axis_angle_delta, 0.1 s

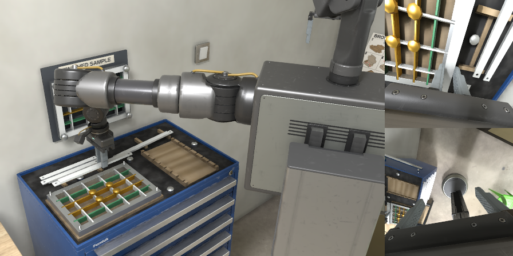R 487 12 498, 0 0 -100, 0 -100 0, 110. L 228 699 67, 0 0 -100, 55 84 0, 20. Base. Camera -797 114 850, 85 22 -49, 26 -96 3

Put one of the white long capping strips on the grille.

right position: 0.1 -0.1 -0.1
left position: -2.1 0.7 -0.6; rotation: 0.53 0.76 0.38 0.2; gripper: 0.0
base: 0.0 0.0 0.0
